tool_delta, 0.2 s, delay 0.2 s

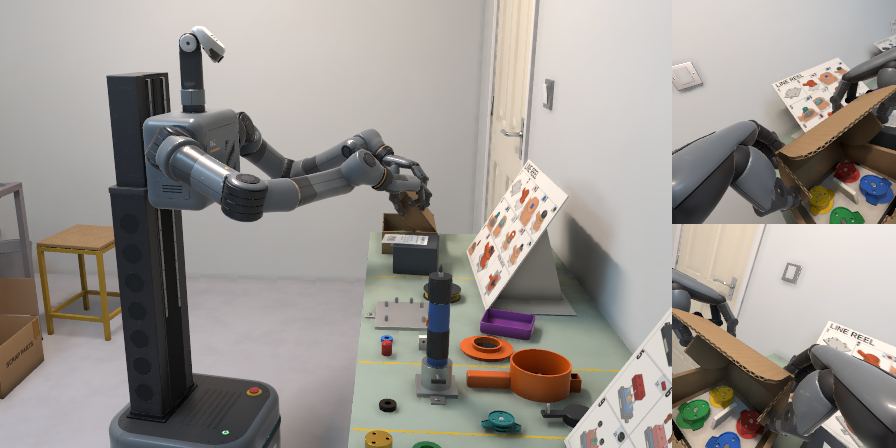R 204 451 1759, 27 89 36, 92 -35 17, 36, tips 17 21 124, 26 74 125, 6 73 125, -13 40 67. L 220 449 1927, 20 89 -40, -87 35 34, 36, tips 18 -21 124, 26 -73 125, 6 -73 125, -13 -40 66. Base. Camera 582, 0 27 96, 100 0 0

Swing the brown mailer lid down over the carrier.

R496482519492497494499t501500500i500499500m500500500r500501500 L497518519507498505501t500500499i500500500m500500500r500500499 B500500500
